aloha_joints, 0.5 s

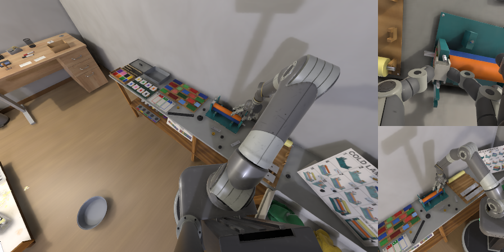R joints 44 46 12 94 -20 46 -97, 554 -328 119, 5 3 -100, 56 83 6, 18, tips 0 -22 175, 30 96 176, 0 19 178, -30 102 174. Torso joints 847. Base. Camera 9 150 897, 54 -4 -84, -8 -100 0
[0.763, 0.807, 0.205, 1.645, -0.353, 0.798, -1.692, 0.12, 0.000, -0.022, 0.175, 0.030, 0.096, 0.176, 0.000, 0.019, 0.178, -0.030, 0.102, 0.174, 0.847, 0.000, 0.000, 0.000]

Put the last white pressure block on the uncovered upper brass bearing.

[0.763, 0.816, 0.204, 1.644, -0.352, 0.788, -1.689, 0.02, 0.000, 0.000, 0.166, 0.030, 0.095, 0.176, 0.000, -0.014, 0.162, -0.030, 0.108, 0.170, 0.847, 0.000, 0.000, 0.000]
